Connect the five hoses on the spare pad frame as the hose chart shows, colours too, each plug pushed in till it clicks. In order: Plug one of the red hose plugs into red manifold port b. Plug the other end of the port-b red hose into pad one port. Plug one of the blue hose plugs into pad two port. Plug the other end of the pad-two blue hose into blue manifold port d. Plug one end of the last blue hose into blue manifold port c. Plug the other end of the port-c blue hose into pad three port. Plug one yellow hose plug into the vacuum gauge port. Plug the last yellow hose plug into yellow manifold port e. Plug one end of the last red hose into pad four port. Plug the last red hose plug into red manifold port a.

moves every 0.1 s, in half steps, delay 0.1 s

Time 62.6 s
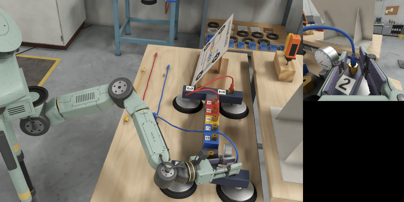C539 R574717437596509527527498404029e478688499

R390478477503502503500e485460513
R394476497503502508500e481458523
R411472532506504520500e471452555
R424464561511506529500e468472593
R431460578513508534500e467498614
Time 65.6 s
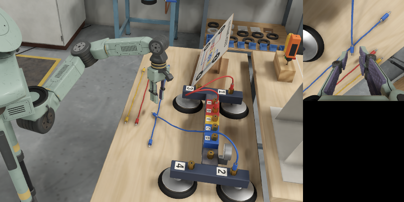C539 R513724539498599487420491440029e430688570

R503554506500506506500
R501520501501502501500
hold
hold
R493526490510498490500
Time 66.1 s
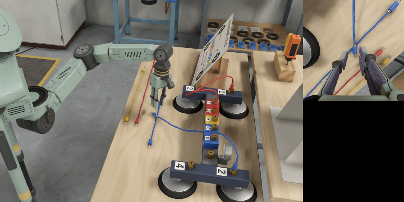C539 R513733541494599487418487444029e432692570

R485554481519498480500
R488560481514498483500
R497550486505500491500
R503534494
R501520496
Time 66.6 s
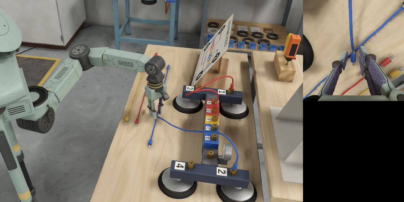C539 R511746537505600496418502443029e426696574

R501506499
R500502500
R500500500500500500472
R500500500
hold
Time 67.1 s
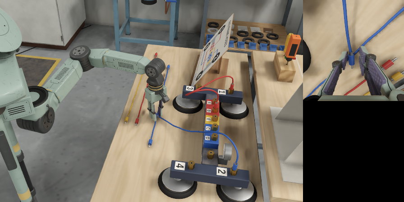C539 R512747537505600496418502443024e426696574

hold
hold
hold
hold
hold
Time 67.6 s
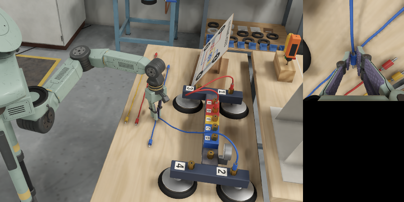C539 R512747537505600496418502443014e426696574

hold
hold
hold
R497468500500498500500
R489436498500494500500
R470420483500486500500
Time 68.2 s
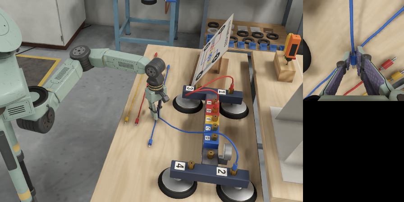C539 R511745537505600496418502442014e426695574

R456424465497476500500
R453424451496470499500
R461422442493470496500
R481422433490472490500
R500426426487476485500
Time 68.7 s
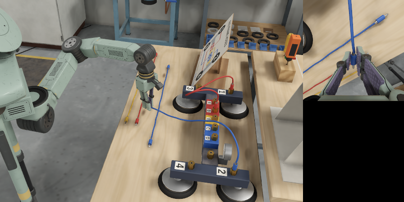C539 R502724528508600495432502427014e419683573

R523436426484480479500
R541444426481484474500e531516496
R554456436479490472500e537536502
R562466445479494470500e528532502
R565472451480496468500
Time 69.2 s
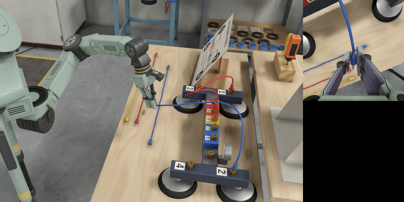C539 R508708509528594483446501416014e424682570

R563474452479496467500
R565476454479496467500
R562478457480498465500
R562482460482498467500
R562484462480498465500
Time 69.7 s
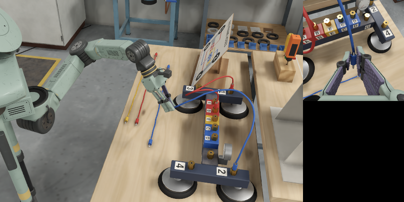C539 R524701496554578468449500414014e429687570

R562488465482500467500
R563490468482500467500
R563490468480500465500
R563490468480500465500
R561490469482498464500
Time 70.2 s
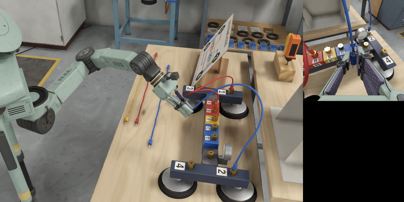C539 R541697486573553457450499413014e435697570

R561492469483498465500
R560490471482500467500
R560494471482500467500
R553510473485498469500
R543530477488498475500
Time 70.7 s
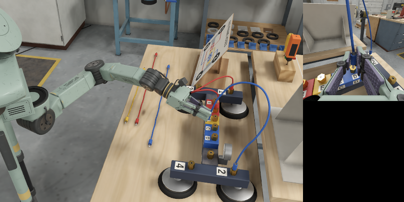C539 R557694478585522451450499413014e444712566

R525548488492500485500
R510558495
R500540500
hold
hold
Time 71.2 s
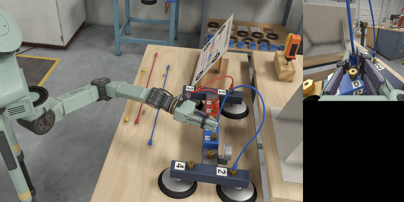C539 R563704475587508451451500413014e447731562

hold
hold
hold
R500506500499500499500
R500514500
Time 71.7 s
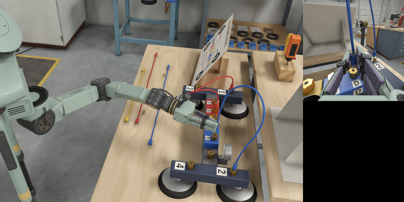C539 R563705475587509451451500413014e447730562

R500518500497500500500
R500516500
R500514500
R501518501
hold
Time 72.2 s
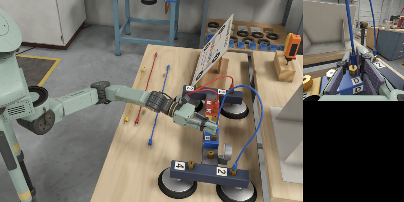C539 R562707475587507451451499413014e446735561

hold
hold
hold
R500516500
R501524499
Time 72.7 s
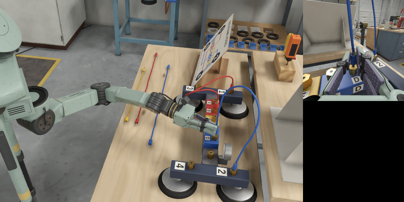C539 R563708475587506450450499413014e446736561

R501528499
R503532500
R503538500502500507500e494502503
R504542498e496496504
R504540498
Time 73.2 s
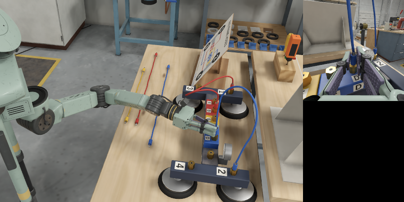C539 R563711475587505450450499413014e445739561

hold
R503534500505500510500
R503532500
hold
R503528500
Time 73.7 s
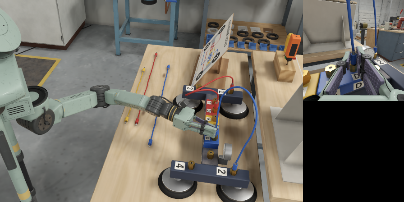C539 R563711475587504450450499413014e445739561

R503514500503498508500
R501500499
R500496500502500504500
hold
hold
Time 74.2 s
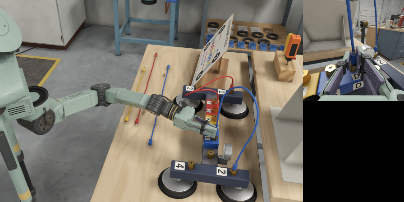C539 R563711475587507451451498413014e446737561

hold
R500496500500500500514
hold
hold
R500504500
hold
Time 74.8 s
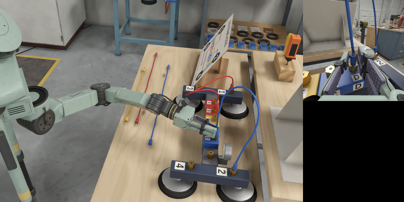C539 R563710475587507451451498413026e446737561

hold
hold
hold
R461490521
R425480539499498504500e439488545
R417480540493496516500
